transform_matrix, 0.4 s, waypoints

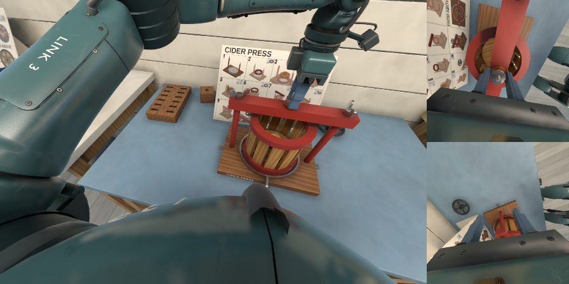R 440 -358 1037, 0 1 -100, -98 19 0, 64. L 476 -96 983, 1 0 -100, -100 2 -1, 33. Base. Head 14 51. Camera 103 18 1220, 61 16 -77, 25 -97 0
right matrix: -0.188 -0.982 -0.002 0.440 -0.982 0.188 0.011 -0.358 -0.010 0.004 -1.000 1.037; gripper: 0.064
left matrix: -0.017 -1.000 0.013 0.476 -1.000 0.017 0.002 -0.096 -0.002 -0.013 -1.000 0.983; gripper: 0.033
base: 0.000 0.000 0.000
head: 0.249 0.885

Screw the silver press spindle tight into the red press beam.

right matrix: -0.188 -0.982 -0.002 0.441 -0.982 0.188 0.010 -0.357 -0.010 0.004 -1.000 1.037
left matrix: -0.828 -0.561 0.011 0.478 -0.561 0.828 0.002 -0.095 -0.011 -0.004 -1.000 0.982; gripper: 0.000
head: 0.247 0.885
